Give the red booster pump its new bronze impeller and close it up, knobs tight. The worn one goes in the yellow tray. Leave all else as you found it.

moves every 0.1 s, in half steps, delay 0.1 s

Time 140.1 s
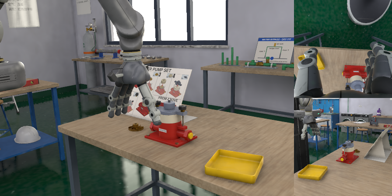C513 R490570492500600500428500569152t500408676i530590678m500590678r470590678e433421483

hold
Ri500503499r500503499
Ri500513494r500513494
Ri500520490r500520490
Ri500528483r500528483
Ri500522485r500522485
Ri500512491r500512491
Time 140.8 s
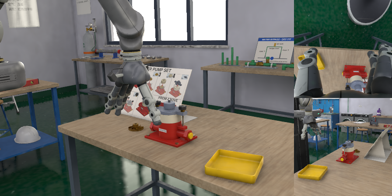C513 R490570492500600500428500570152t500407676i530615665m500590678r470615665e433421483

Ri500506494r500506494
hold
Rt500501500m500499500
R501492514500526500500t500509500m500491500
R503482534500568500500t500512500m500488500
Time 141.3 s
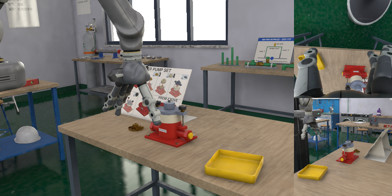C513 R490570492500600500430500572152t500408676i530619662m500589678r470620662e433421483

R506470558500594500500t500511500m500489500
R510462573500600500500t500509499m500490499
R510458579500598500500t500508499m500489499
R510456581500594500500t500507500m500489500
R508458584500592502500t500506500m500488500
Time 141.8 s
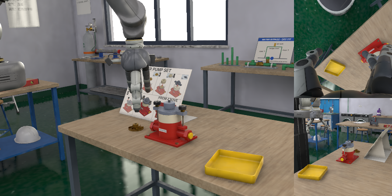C513 R493560510501600500513500599122t500424676i530619662m500570678r470619662e428418498

R508458584500592500500t500507500m500488500
R508458584500594500500t500508500m500488500
R508456582500594500500t500508500m500488500
R510458581500594500500t500509500m500488500
R510458583500594500500t500509500m500488500
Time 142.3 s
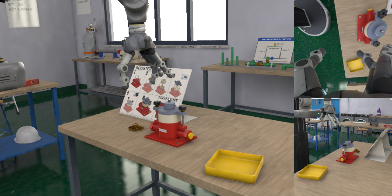C513 R495548533501600500586500550095t500434676i530619662m500552678r470619662e422416514

R510458583500594500500t500510500m500488500
R508456582500592500500t500510500m500488500
R508458582502592500500t500510500m500488500
R510460579502596500500t500509500m500489500
R510464571500598500500t500511500m500495500
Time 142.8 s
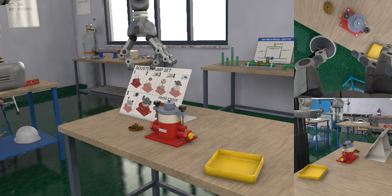C513 R498536556500600500592500462064t500447676i530619662m500535678r470619662e416418529

R506474556500598500500t500512500m500496500
R503482538500588500500t500512500
R501490518500552500500t500512499m500498500
Rt500504500
Rt500508498i500504497m500487496r500504497
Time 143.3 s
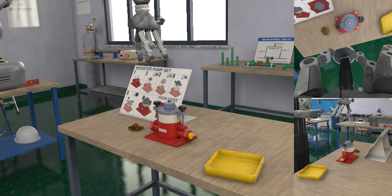C513 R499531568500600500544500410043t500462676i530619662m500529678r470619662e413423540

Rt500504500i500506495m500499500r500506495
Rt500505500m500502501
R500504500t500502500m500501501
R500514500t500503500i500501499m500503500r500501499e498514502
R500528500t500502500m500502500e496530500
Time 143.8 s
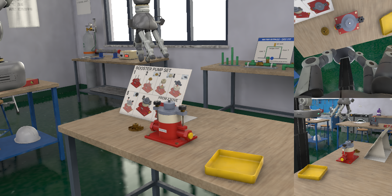C513 R499531567500600500545500411035t500467676i530625657m500526678r470625657e413423540

R500540500e498540500
R500548500e500542502
R500548500e502542502
R500542500i500502498r500502498e500540500
R500538500e498538498
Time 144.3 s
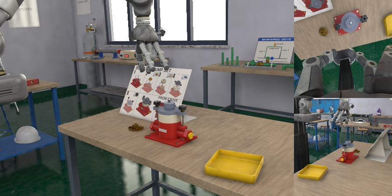C513 R500544567500600500545500411036t500469676i530623658m500528678r470623658e413433540

R500538500e498538498
R500540500e498540500
R500542500e498540500
R500540500e498538500
R500536500e498536498
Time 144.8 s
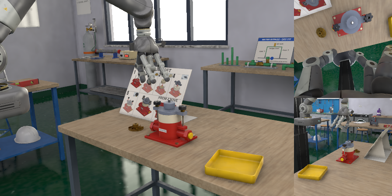C513 R500555567500600500545500411036t500469676i530623659m500528678r470623659e413445540

R500536500e498538498
R500532500e496538498
R500520500e496528496
Re498512496
hold
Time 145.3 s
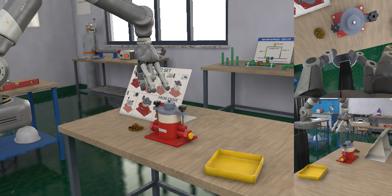C513 R499563567500600500545500411036t500469676i530623659m500528678r470623659e413455540

hold
hold
hold
B502500498
B512500489
